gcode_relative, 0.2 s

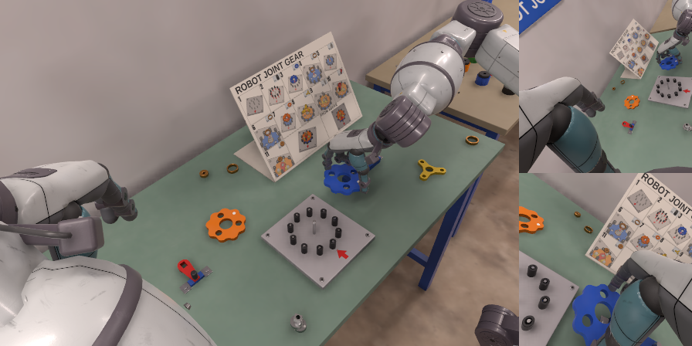R 641 -39 89, 0 0 -100, 97 -24 1, 68, tips 21 -3 154, 21 115 155, 9 56 79. L 670 560 478, 0 1 -100, -61 79 0, 119, tips 21 14 152, 30 -130 154, 6 -130 154. Base. Camera 380 644 820, 45 -56 -70, -83 -55 -9

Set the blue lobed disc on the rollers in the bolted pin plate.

T1 G91 G1 X1.6 Y57.2 Z6.1 A0.2 B-0.4 C-6.9 S52.7
